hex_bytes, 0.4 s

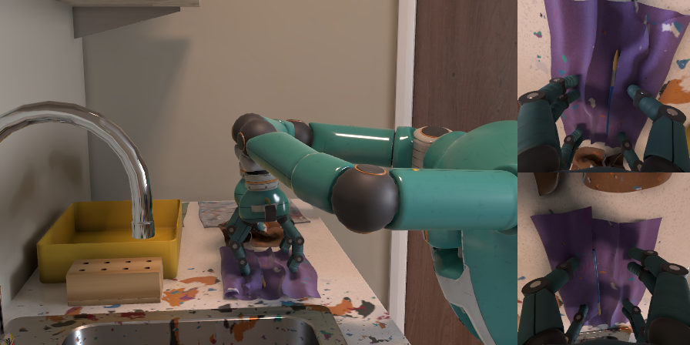R 5 384 1232, 9 100 1, 99 -9 12, 70, tips 0 -44 145, 12 43 146, -12 43 147. L 16 385 1123, 8 100 1, -99 8 -11, 69, tips 0 44 145, 12 -43 146, -12 -43 146. Base. Camera 412, 0 18 98, 100 1 0

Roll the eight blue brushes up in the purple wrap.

7FE87F81080080080072180080080080080080080080080080677C803800800800723800800800800800800800800800800800800
